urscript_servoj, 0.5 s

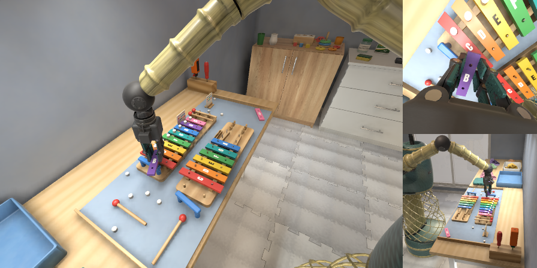R joints 120 6 40 86 -48 -52 -75, 805 46 109, 1 0 -100, -80 -60 -1, 25. Torso joints 591. Base. Camera 371 293 581, 50 -58 -64, -78 -62 -5
servoj([2.0871, 0.0986, 0.6908, 1.5032, -0.8403, -0.9145, -1.3022])
rq_move(198)
set_torso([0.591])
set_base([0.000, 0.000, 0.0000])

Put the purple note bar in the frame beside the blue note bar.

servoj([2.1543, 0.3828, 0.6620, 1.7801, -1.0513, -0.8961, -1.8101])
rq_move(215)
set_base([0.000, 0.000, -0.0003])
